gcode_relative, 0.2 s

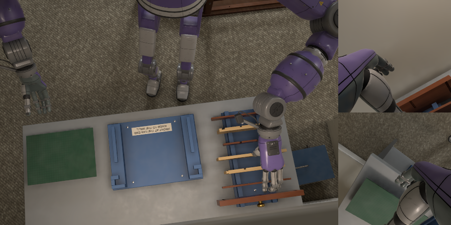R 454 -382 130, 92 28 -28, -26 -8 -96, 96, tips 15 -12 123, 21 106 124, 4 106 125, -13 107 122. L 534 380 194, 36 9 -93, -88 -30 -36, 96, tips 15 12 123, 21 -106 124, 4 -106 125, -13 -107 122. Base. Camera 622 112 1193, -22 -4 -98, -16 99 0

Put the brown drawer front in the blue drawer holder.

T2 G91 G1 X-3.5 Y7.8 Z-9.7 A2.0 B1.0 C-0.7 S96.0
